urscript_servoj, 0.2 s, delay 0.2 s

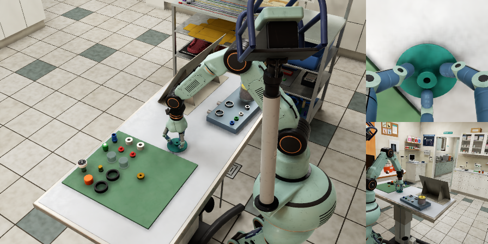R joints -27 27 107 -6 39 165, 413 217 25, 0 -1 -100, -69 -72 0, 40, tips 0 -28 147, 24 14 147, -24 14 147. Torso joints 282. Base. Camera -574 1036 1225, 58 -50 -64, -66 -75 0
servoj([-0.4730, 0.4794, 1.8668, -0.1039, 0.6828, 2.8830])
rq_move(183)
set_thumb([0.000, -0.028, 0.147])
set_index([0.024, 0.014, 0.147])
set_middle([-0.024, 0.014, 0.147])
set_torso([0.282])
set_base([0.000, 0.000, 0.0000])

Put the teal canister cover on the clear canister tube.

rq_move(204)
set_thumb([0.000, -0.021, 0.147])
set_index([0.020, 0.012, 0.147])
set_middle([-0.020, 0.011, 0.147])
